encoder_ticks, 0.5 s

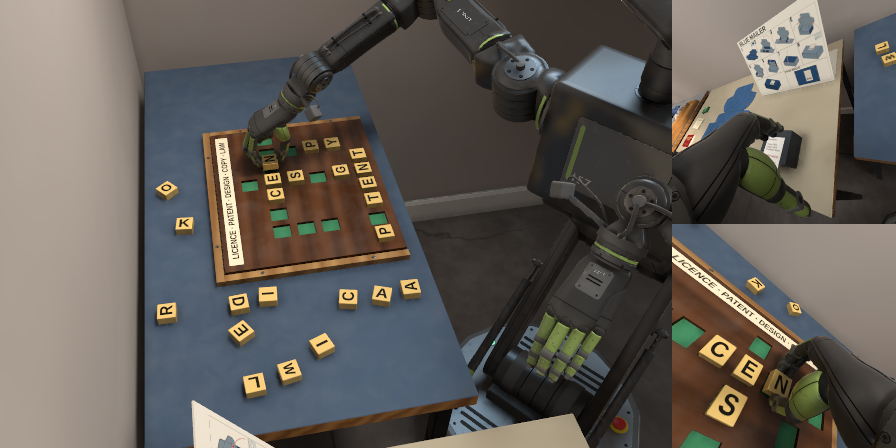R joints 71 118 -96 102 73 -33 34, 258 -660 47, 0 0 -100, 80 -59 0, 29, tips 15 26 124, 23 70 125, 6 70 125, -10 42 56, -22 42 51. L joints 105 36 -84 129 71 -95 92, 401 79 222, 1 0 -100, -100 0 -1, 96, tips 15 12 123, 21 -106 124, 4 -106 125, -13 -107 122, -28 -104 102. Torso joints 363. Base. Camera 1032 221 1016, -53 -47 -71, -67 75 0
2861,3389,955,3206,2875,1674,2431,29,15,26,124,23,70,125,6,70,125,-10,42,56,-22,42,51,3242,2456,1090,3519,2857,963,3091,96,15,12,123,21,-106,124,4,-106,125,-13,-107,122,-28,-104,102,363,0,0,2048

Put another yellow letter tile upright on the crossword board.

2881,3384,925,3200,2858,1690,2433,14,15,42,120,23,61,123,6,61,123,-10,43,56,-21,41,52,3243,2456,1091,3518,2859,963,3091,96,15,12,123,21,-106,124,4,-106,125,-13,-107,122,-28,-104,102,362,0,0,2048
